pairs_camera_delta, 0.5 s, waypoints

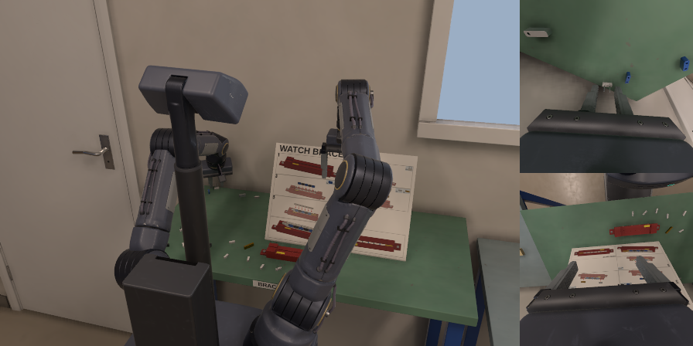R 229 7 1268, 3 88 47, -96 -11 27, 110. L -160 39 1793, -6 60 80, -98 12 -17, 30. Base. Camera 887, -3 -88 -47

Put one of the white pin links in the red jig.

R: position x=+0 y=+0 z=+0 rotation rx=+0.1 ry=+0.0 rz=+0.0 | L: position x=+0 y=+4 z=+3 rotation rx=+0.2 ry=-0.1 rz=+0.0 grip=-30
